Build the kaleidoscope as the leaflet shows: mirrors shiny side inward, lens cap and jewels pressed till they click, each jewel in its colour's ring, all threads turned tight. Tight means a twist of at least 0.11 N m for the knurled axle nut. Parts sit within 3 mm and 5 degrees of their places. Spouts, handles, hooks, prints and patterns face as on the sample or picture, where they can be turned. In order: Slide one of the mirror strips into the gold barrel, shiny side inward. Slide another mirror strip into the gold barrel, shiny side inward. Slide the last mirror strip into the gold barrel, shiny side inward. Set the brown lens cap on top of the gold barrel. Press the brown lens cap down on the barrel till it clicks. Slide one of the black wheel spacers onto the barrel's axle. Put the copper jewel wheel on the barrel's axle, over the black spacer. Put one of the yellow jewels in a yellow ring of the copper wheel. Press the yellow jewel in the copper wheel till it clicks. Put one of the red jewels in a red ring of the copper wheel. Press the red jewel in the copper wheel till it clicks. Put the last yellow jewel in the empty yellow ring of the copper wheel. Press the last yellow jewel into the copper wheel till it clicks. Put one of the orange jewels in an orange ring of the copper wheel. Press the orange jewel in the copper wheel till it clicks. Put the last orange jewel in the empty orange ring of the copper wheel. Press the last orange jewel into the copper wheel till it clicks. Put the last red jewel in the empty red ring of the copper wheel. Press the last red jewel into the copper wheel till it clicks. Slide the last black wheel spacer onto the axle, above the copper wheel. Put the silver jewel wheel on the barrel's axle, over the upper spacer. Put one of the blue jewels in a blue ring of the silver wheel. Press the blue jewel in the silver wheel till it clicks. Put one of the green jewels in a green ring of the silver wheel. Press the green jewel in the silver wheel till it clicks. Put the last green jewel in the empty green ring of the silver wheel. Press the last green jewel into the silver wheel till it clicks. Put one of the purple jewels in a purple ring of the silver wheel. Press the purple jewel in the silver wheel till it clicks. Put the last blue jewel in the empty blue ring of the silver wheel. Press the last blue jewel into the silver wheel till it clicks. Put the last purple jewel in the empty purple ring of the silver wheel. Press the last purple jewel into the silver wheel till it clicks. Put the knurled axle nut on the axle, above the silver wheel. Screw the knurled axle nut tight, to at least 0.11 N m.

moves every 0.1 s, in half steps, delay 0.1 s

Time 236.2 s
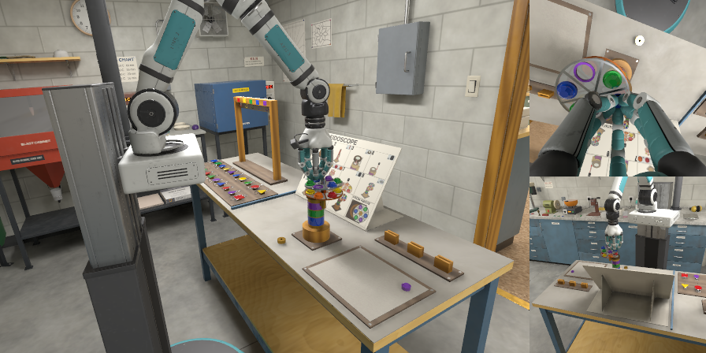C519 R537583487500600500514500599009t500488646i512496647m508511647r493510647l488496646e469447473

Ri498500499l501500500
Ri497500499r500498499
Rm498497498
R497526497m498497499
R497514497501498502500
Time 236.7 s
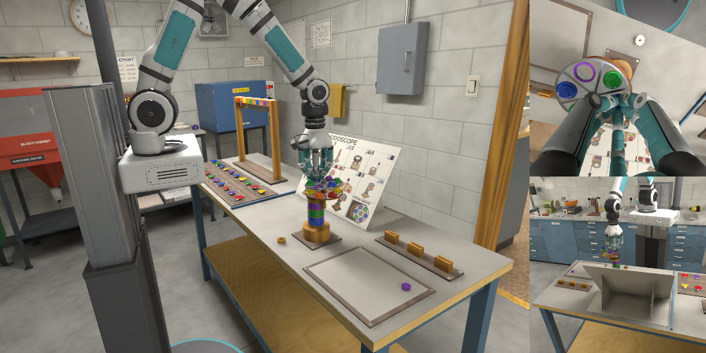C519 R537584487501600500514500599009t500489646i512497647m508511647r493510647l488497646e469447473

R497496497l501500501
R499468496501502502500t500499500
R502442493t500498500i498499499m499498498r500499499l500499500
R511444475500504500500t500495500i504499500m502503499r498503500l496499499
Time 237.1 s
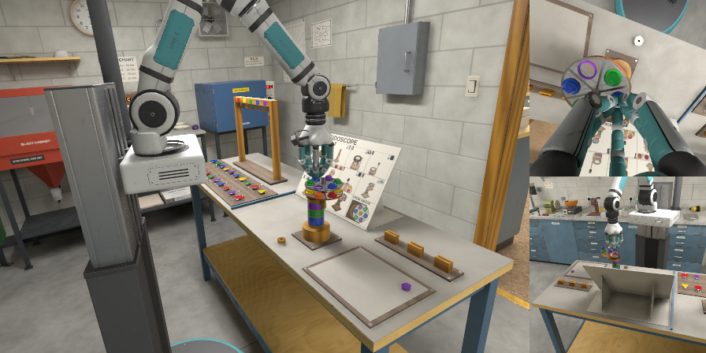C519 R538579486500600500514500599009t500487647i511496647m507510647r492510647l488496648e467446472

R523466455500506500500t500493500i508498500m505507500r496507500l493498499
R541486430500508500500t500490500i511497500m507509500r494509500l490497499
R552498414500510500500t500491500i511497500m507509501r494509500l490497500
R558502406500510500500
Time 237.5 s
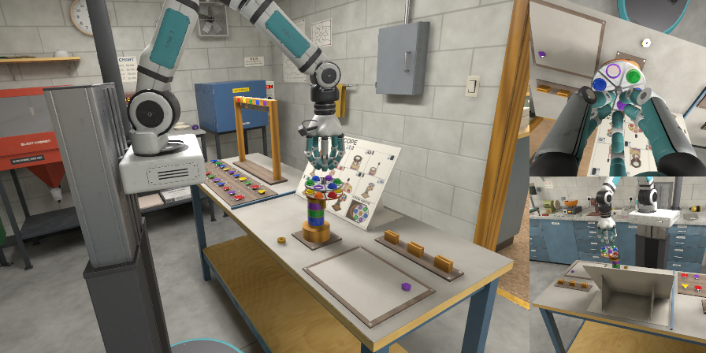C519 R546573473500600500520500598028t500477647i521493646m513517646r487517646l480493646e467446467

R558504404499510498500t500497500
R556512406499510498500
R555520409500512500500
R554534412498512501500
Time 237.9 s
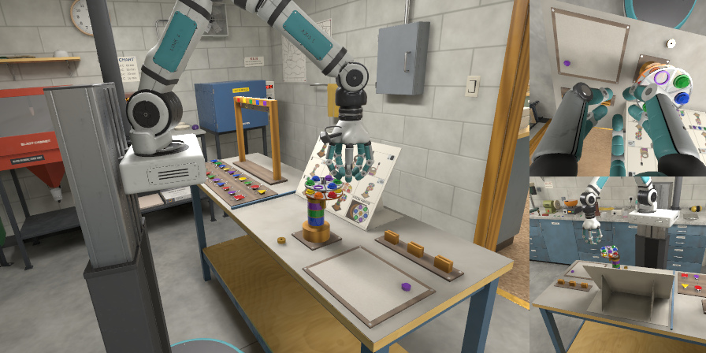C519 R557575455500600501527499596035t500474647i525492646m515521647r485521646l476492646e475450462

R552544414497512499500
R548556420499510498500
R544566427499510498500
R539576433499510498500
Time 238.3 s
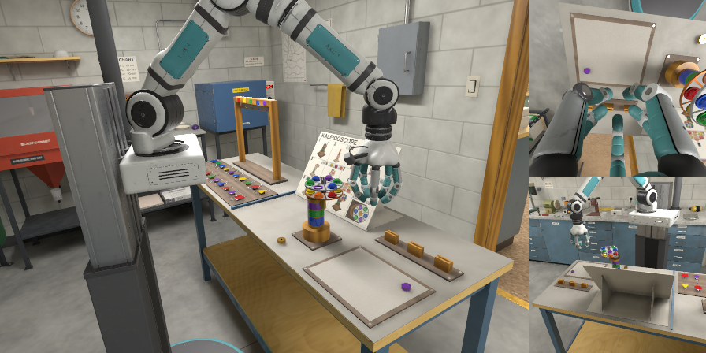C519 R568585437499600501535500594035t500474647i525492646m515521647r485521646l476492646e487460454

R537580440499510498500
R536584442499512498500
R534584443497512499500
R530580449497510499500
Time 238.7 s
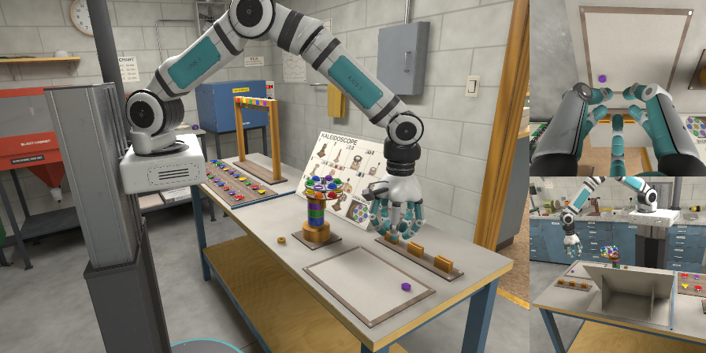C519 R577603424499600501543500590036t500474647i525492646m515521647r485521646l476492646e499475446

R526570456499508498500
R516556472
R505540490
R500520500
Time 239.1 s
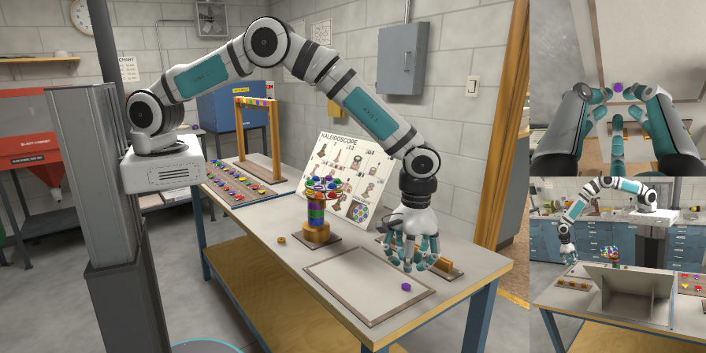C519 R582618416499600501547500588036t500474647i525492646m515521647r485521646l476492646e506490440

hold
hold
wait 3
R497498503
hold
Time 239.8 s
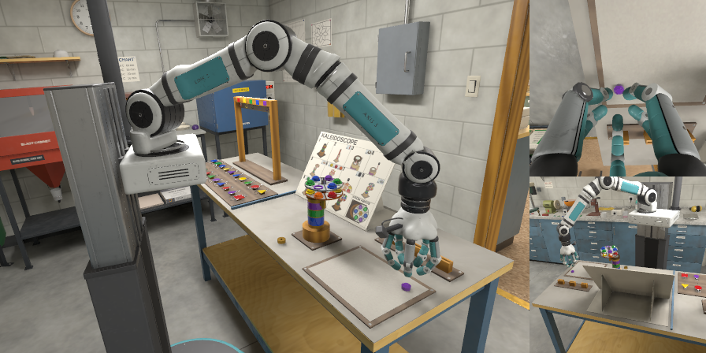C519 R582620416500600500547500589036t500474647i525492646m515521647r485521646l476492646e507492440

R497496503
hold
hold
R498512501t500501500i499500500m499499500l501500500
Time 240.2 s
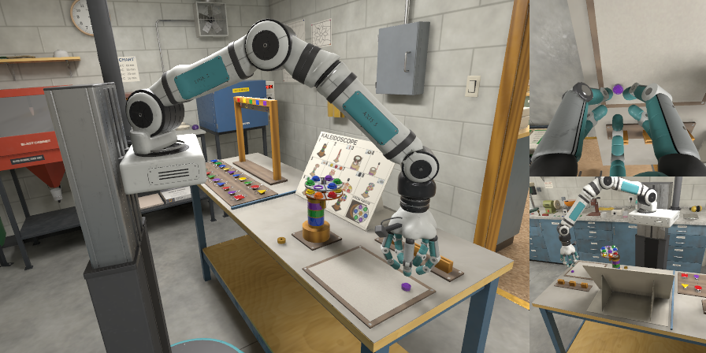C519 R582619416500600500547500589036t500474647i525492646m515521647r485521646l476492646e507492440

R501530502500502500500t500503499i497501499m497497498r502498499l503501499
R501548502t500506498i493502497m495493496r504494497l508502497
R499556503500502500500t500501500i499500500m500499500r500500501l501500500
R498550501t500499501m502502501r499501501l498500501
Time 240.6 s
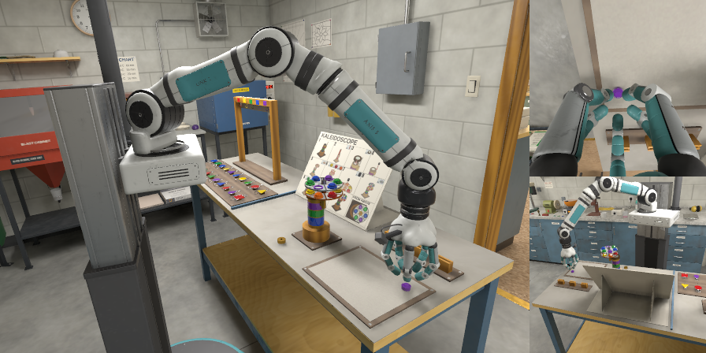C519 R582627417500600500547500588027t500478646i521493645m512517645r487518645l480493645e509499439

R498532501t500499501m502502502r499502502l498500502
R498514501t500504501i498501501m498498501r502498501l503501501
R498502501499498498500t500505500r503496500
Rt500505500i496501500m497496500l505502500
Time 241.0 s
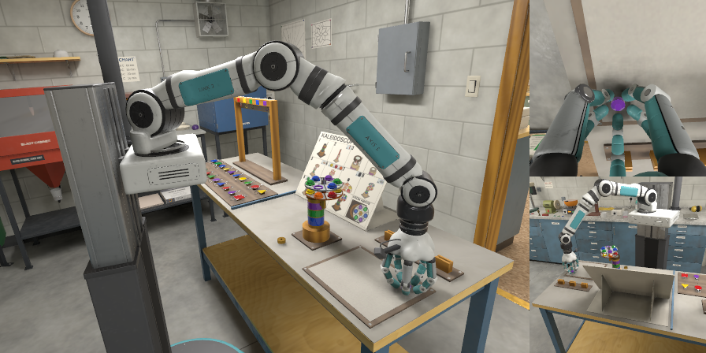C519 R582633417500600500548500588030t500478647i523493646m514518647r486519647l478493647e510502439

R496498501500498500500t500506500i495501500m497495500r503495500l505502500
R498498501t500505500i495501500m497496500r503496500l505502500
Rt500501500i495502500m500499500r503496500l505502500
Rt500502498i499501499m498498498r501499499l502500499
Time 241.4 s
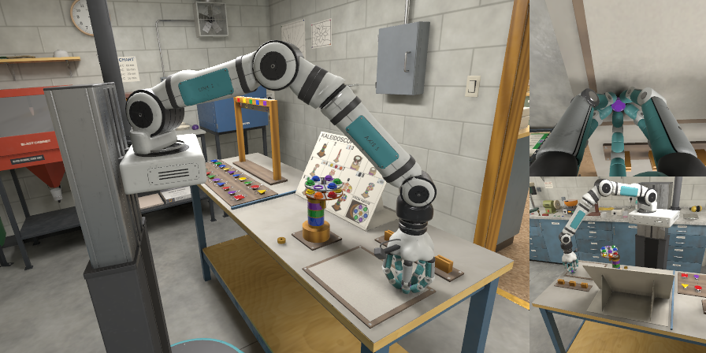C519 R582633417500600500547500589020t500483648i518494647m511515648r489515647l484495647e510502439

Rt500506497i495502497m495494496r503495497l506502496
R498498501t500510496i490503494m492490494r506492494l510503494
R498484501t500511495i487504493m491487493r508489493l513504493
R497466503
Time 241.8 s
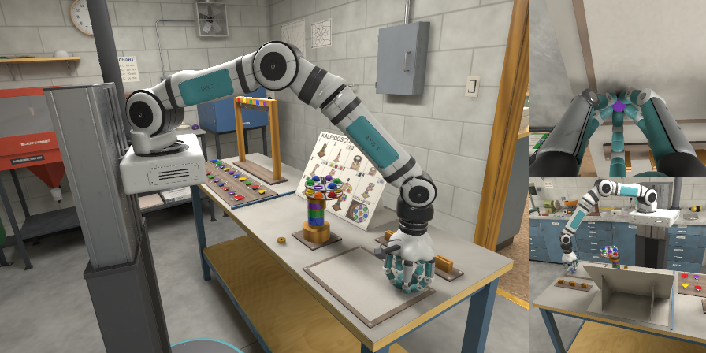C519 R582633417500600500547500589017t500484647i517495646m510515647r490514646l485495647e510501439

R489446512
R480434523500502500500
R471418534i489503494m492488492l512504493
R465408543500502500500
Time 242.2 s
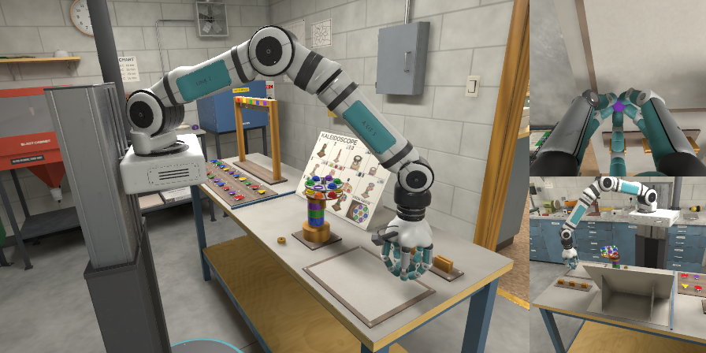C519 R581624419500600500547500588017t500484647i516495646m510514647r490513646l485495647e507493441

R462404546
R460406546501502502500
R458410551501502502500
R454416554501502502500
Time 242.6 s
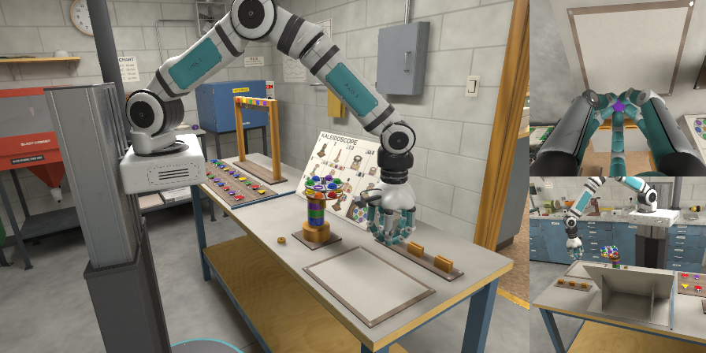C519 R573604428501600500548500588017t500484647i516494646m510514647r491513646l486496647e498474447

R450422560501504502500
R445428566
R443436571500502500500
R440444574
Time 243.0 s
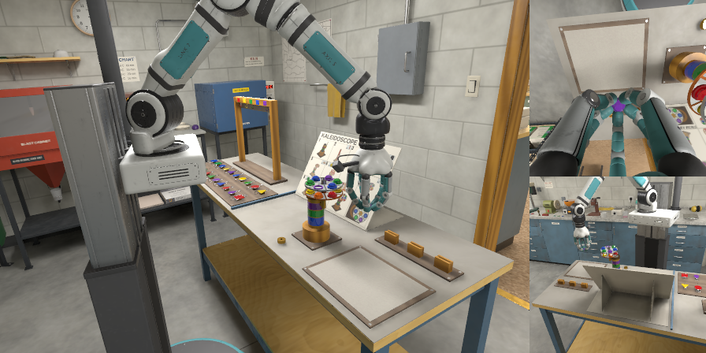C519 R563587441500600500550500586017t500484647i516494646m510514647r491513646l486496646e486458455

R436452577501502502500
R434460578
R436468577503502501500
R441472571
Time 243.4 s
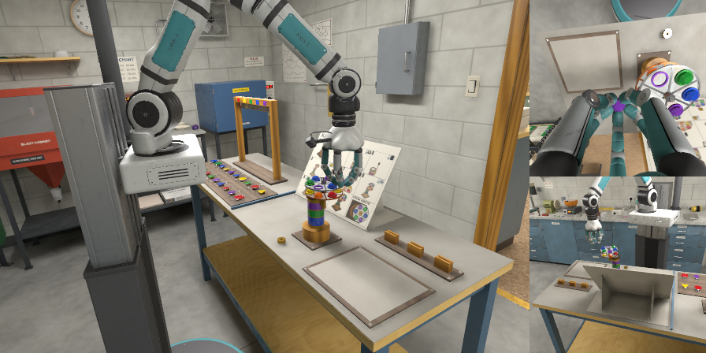C519 R549577458500600499551501586017t500484647i516494646m510514647r491513646l486496646e472448462

R456480554500502500500
R470488533
R485494513
R494496502503500501500
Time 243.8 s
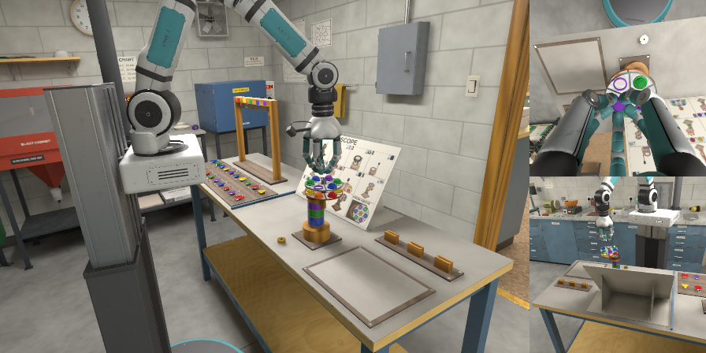C519 R539572471500600499553500585017t500484647i516494646m510514647r491513646l486496646e462443467

R499498498
hold
Rm493487492r507490494
hold
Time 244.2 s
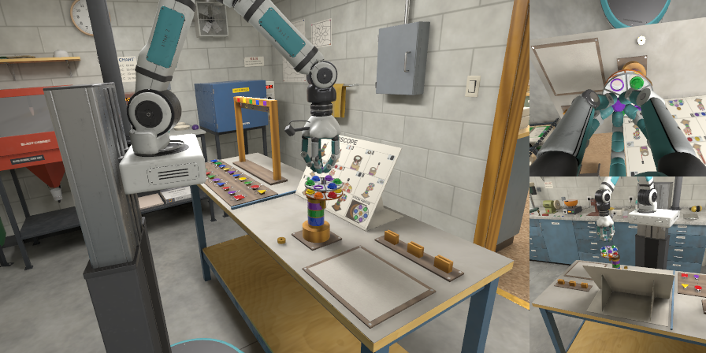C519 R539572471500600500553500585017t500484647i516494646m510514647r491513646l486496646e462443466

hold
R499498496
hold
hold
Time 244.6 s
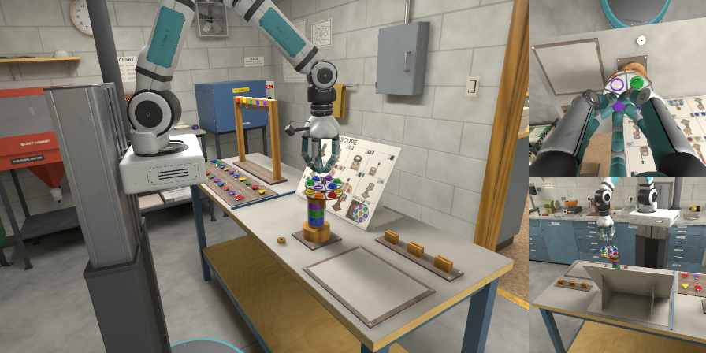C519 R539572471500600500553500585017t500484647i516494646m510514647r491513646l486496646e462443466

hold
R492510496
R487524492
R484538490
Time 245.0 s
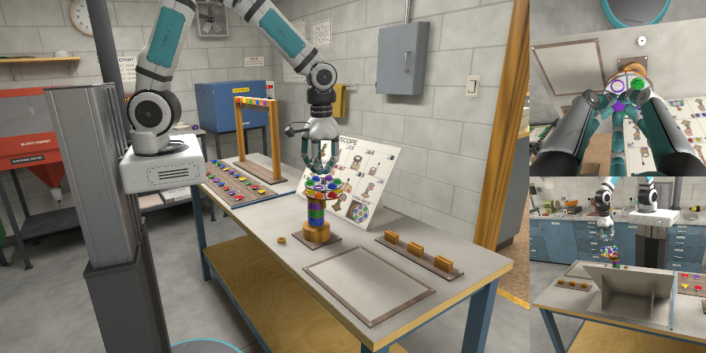C519 R539574470500600500553500585017t500484647i516494646m510514647r491513646l486496646e462443466

R487546492t500508496i492503496m494491495r505493496l509503496
R492540496t500503499i497501499m498497499r502498499l503501499
R497526497t500499500i501500500m501500500r500501500l499500500
R497512499
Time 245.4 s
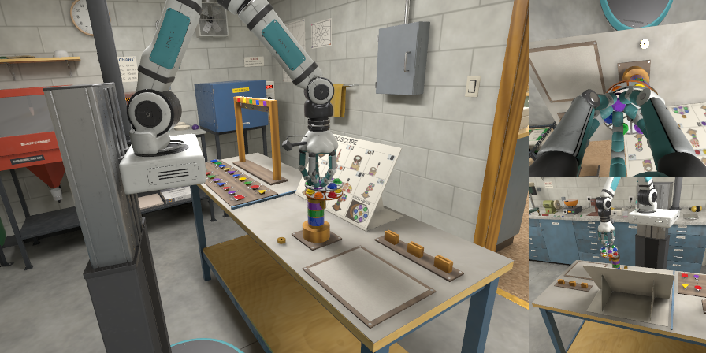C519 R537583469500600500553500585018t500484648i517494647m511515648r490514647l485495647e467445466

Rt500499499m500500499r499500499l499500499
Ri501500499m500501499r499501499
Rt500497500i503499500m502502500r498502500l497499500
Rt500496500i504499500m502503500r498503500l497499500
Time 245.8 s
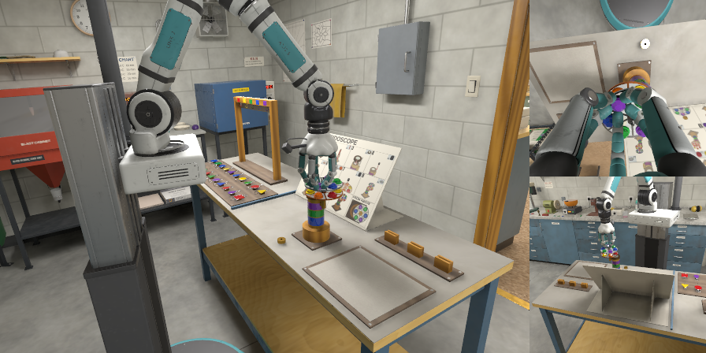C519 R537584469500600500553500585021t500482647i518494646m511516647r489515646l483495647e468446466

Rt500497500i502499500
R497490499m500500499r499500500
R497482499t500503499i499501500m498497499r501499500l502500500
R497480499t500506499i495502500m496495499r503496500l505501500
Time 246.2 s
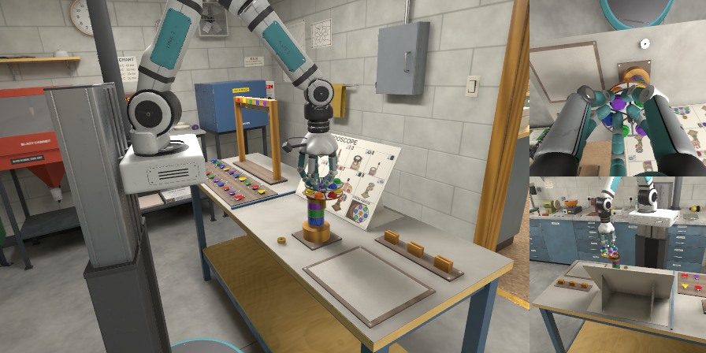C519 R537582469500600500553500585027t500479647i521493646m513518647r488517646l481494647e468446466

R497482499t500506500i492503500m497496500
R497488499t500505500i495501500m497496500r503496500l505502500
Rt500504500i495502500m497496500r503496500l505502500
Rt500503500i496501500m497496500r503496500
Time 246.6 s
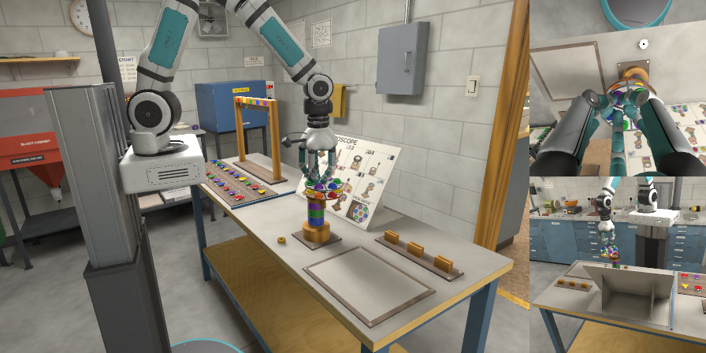C519 R537580469500600500553500585014t500486647i515495647m509512647r491513647l487496647e465444466

R499500498t500503498i495502497m497496497r503496497l505502497
R499506498t500510495i486505492m491488492r508488492l514504491
R497510499t500501500i497501499m498498499r501498499l503501499
R497514499t500501500i497501499m498498499r502497499l504501499
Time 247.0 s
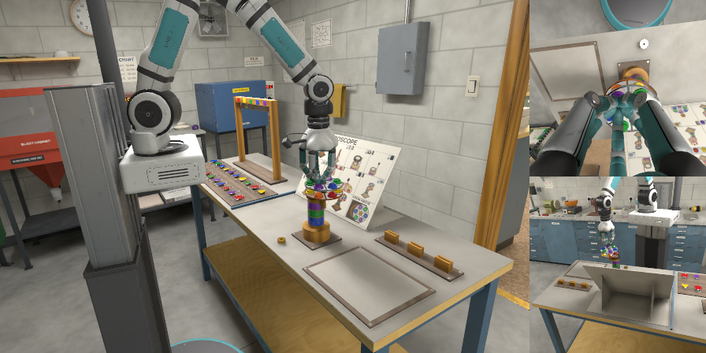C519 R537581469500600500553500585005t500490645i510497645m506508645r494509645l491497645e466445466

R497516499
R497518499t500500501i500500501m500500501r500500501l499500500
R497524499m500500501
R496530499
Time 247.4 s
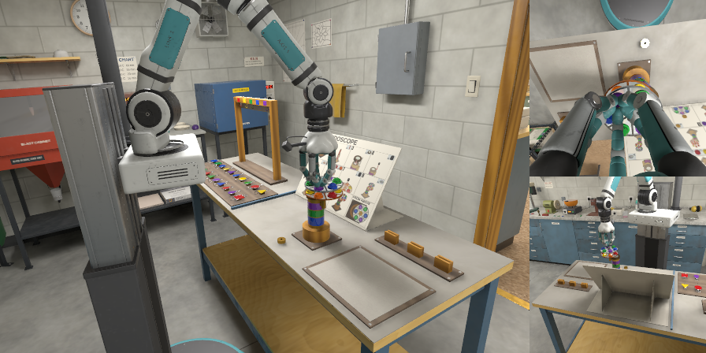C519 R537582469501600500553500585008t500488647i512496646m507509646r493510647l489496647e467445466

R496534499t500500499
R496534499l500500502
Ri498501499r501498499
Rt500501500i497501499
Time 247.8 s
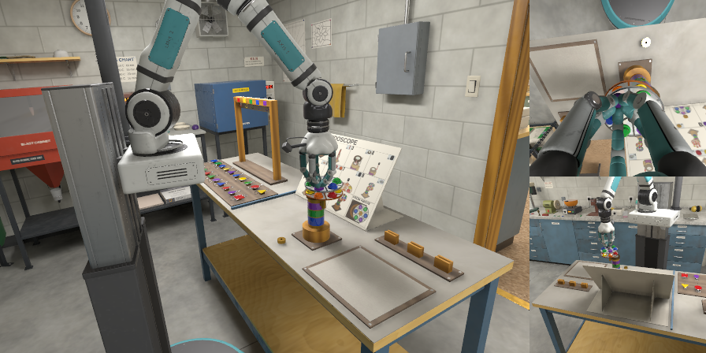C519 R537583469501600500553499585009t500488646i513496647m508510647r493511647l489497645e468446466

Rt500502499i494502498m497496498r503496498l501500500
R494530500t500505497i490503495m494493495r505492495l505501497
R494520500
R496502501
R499472503
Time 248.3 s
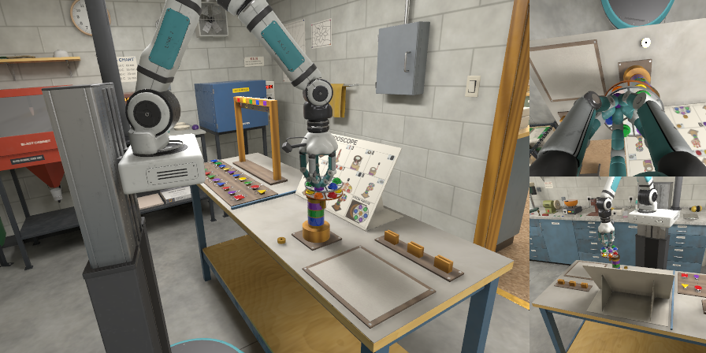C519 R537583469501600500553499585008t500488646i512496647m507510646r493509647l488496645e468446466

R505446503
R509442503
R510460505t500499501i501500500m501502501r499502501l499500502
R507482502
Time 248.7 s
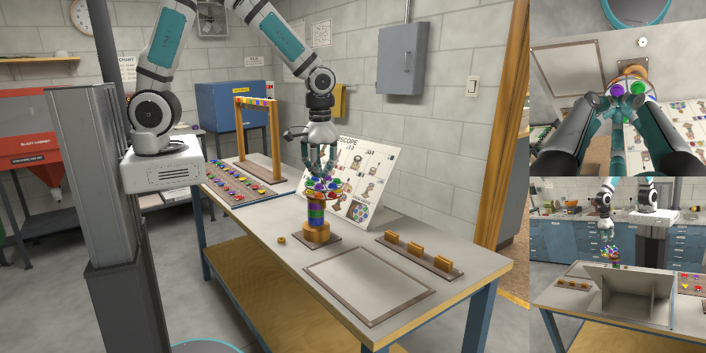C519 R538574470500600500553500585005t500489645i510496646m506508645r494508646l490496645e463444466

R502494499t500499501
hold
hold
R492510496
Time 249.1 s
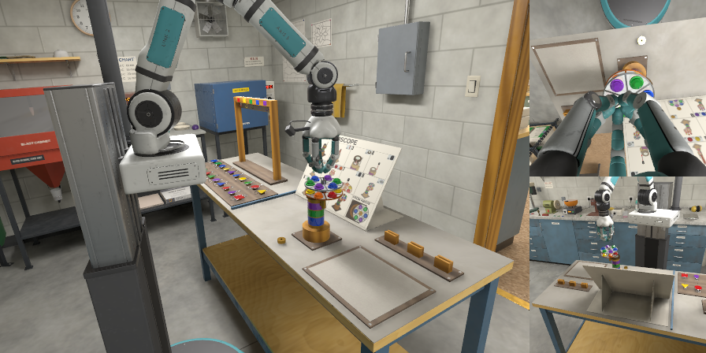C519 R539572470500600500553500585009t500487647i512496647m507510646r492510647l488496647e462443466

R489524493
R489532491
R489534491
R492530494
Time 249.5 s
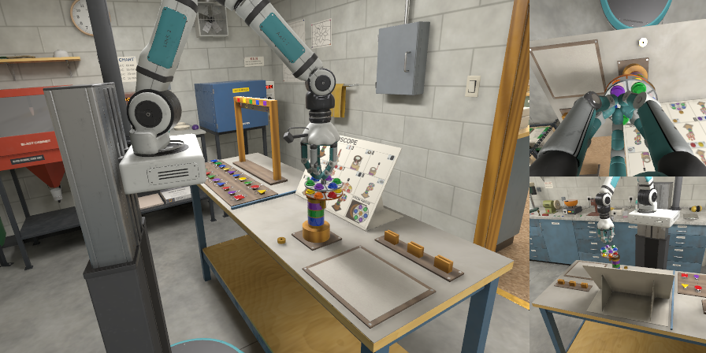C519 R538578469500600500553500585009t500487647i512496647m507510646r492510647l488496647e464444466

R495522497
R494512500
R494504500
hold
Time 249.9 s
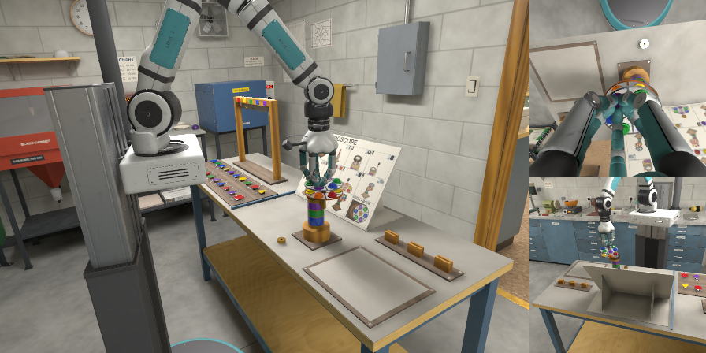C519 R537582469500600500553500585009t500487647i512496647m507510646r492510647l488496647e467445466

hold
hold
R497490499
R498478501
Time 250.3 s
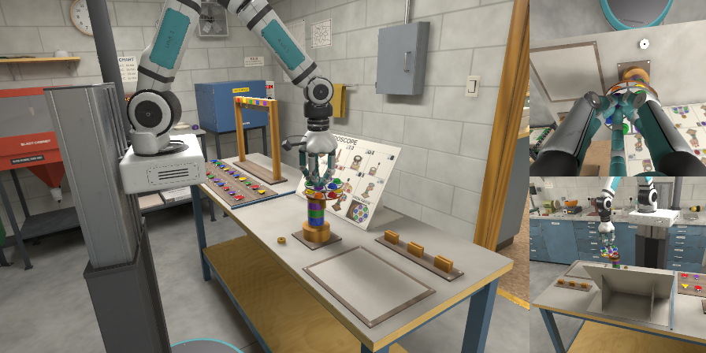C519 R537582469500600500553500585009t500487647i512496647m507510646r492510647l488496647e467445466

R504464501
R511458503
R512464505
R509476503
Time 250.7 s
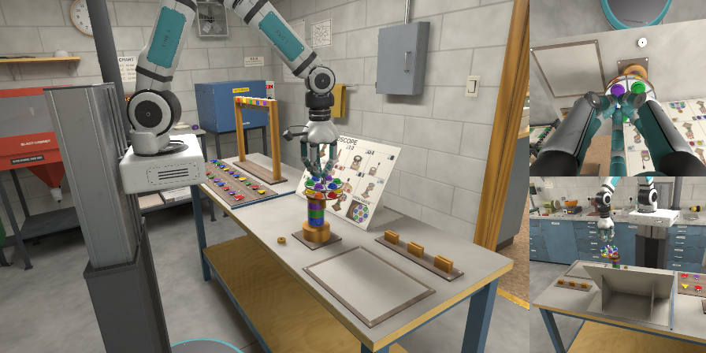C519 R538574470500600500553500585009t500487647i512496647m507510646r492510647l488496647e463444466

R504488501
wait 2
R497498499
R497496499t500499500i501500500m501501500r499501500l499500500
R494486500500496500500t500495500i504499500m503504500r497504500l495498500
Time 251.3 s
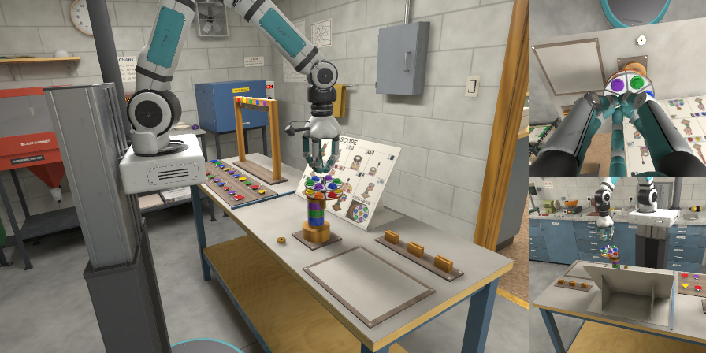C519 R539572470500600500553500585009t500487647i512496647m507510646r492510647l488496647e462443466

R488476502500492500500t500492500i507498500m505507500r495506500l492497500
R467484508500488500500t500489500i510497500m506509500r494508500l490497500
R442500516500484500500t500489500i511496500m507510500r493509500l489496500
R423522522500480500500t500489500i512496500m507509501r493510500l489497500
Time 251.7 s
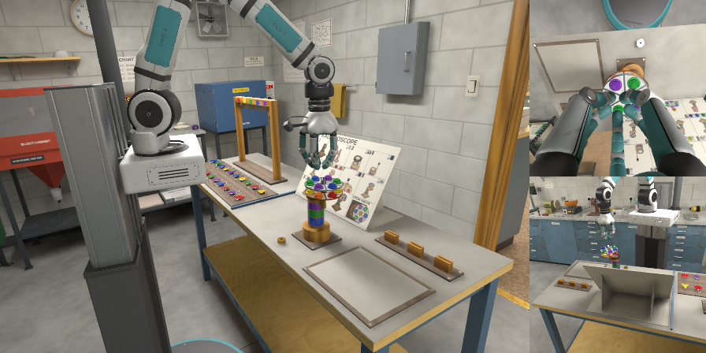C519 R536569471500600500548500588023t500480647i518494647m511516646r488515647l482494647e458442467

R412540526500478500500
R414558525500476500500m503504500
R423570522500474500500l498499500
R438584518501472502500
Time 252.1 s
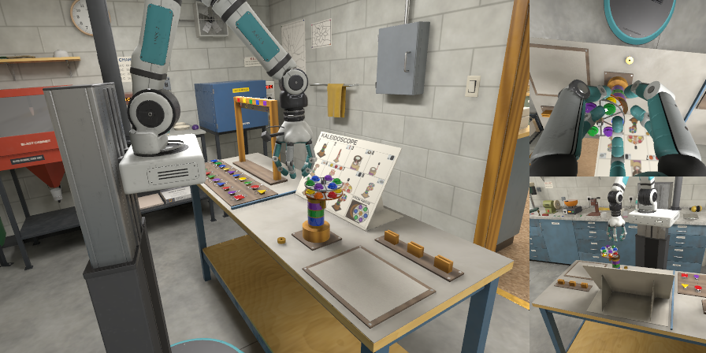C519 R517579478500600500531500595045t500469647i529490647m518524647r482525647l471491646e452440468

R454594513501472502500
R471602507502474499500
R484604503502476499500
R492602501500478500500
